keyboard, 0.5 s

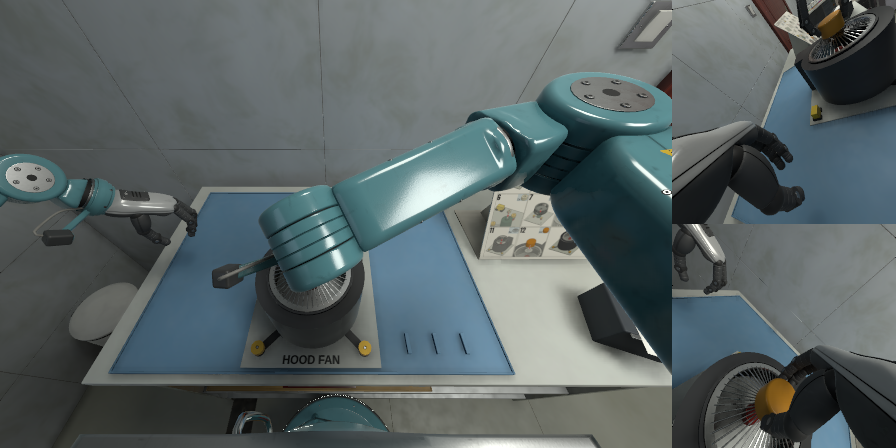R -50 340 217, -2 100 1, -10 -1 100, 43, tips 16 17 124, 23 75 125, 6 75 125. L -358 397 315, 0 100 0, -78 0 -62, 34, tips 15 -22 124, 24 -71 125, 6 -72 126. Base. Head 0 49. Camera 1333, 0 75 66, 100 0 0

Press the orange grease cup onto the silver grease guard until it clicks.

R> r2 z6 thumb -4 -45 15 index 3 25 6 middle 0 23 7
